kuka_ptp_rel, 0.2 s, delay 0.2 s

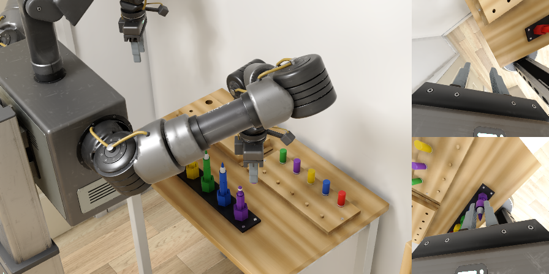R joints 116 30 -125 128 -60 5 -138, 426 -222 157, 1 0 -100, -64 -77 0, 18. L joints 124 48 -120 121 -75 17 117, 450 336 231, 1 0 -100, -68 -73 0, 45. Torso joints 716. Base. Camera -373 -1194 1316, 44 64 -64, 80 -59 -5

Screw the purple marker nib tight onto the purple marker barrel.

R: PTP_REL {A1 -1.04, A2 -0.96, A3 0.33, A4 1.04, A5 -0.05, A6 -1.68, A7 -5.71}
R: GRIP(11.9)
L: PTP_REL {A1 -0.01, A2 -0.04, A3 0.01, A4 0.02, A5 0.01, A6 -0.01, A7 0.06}
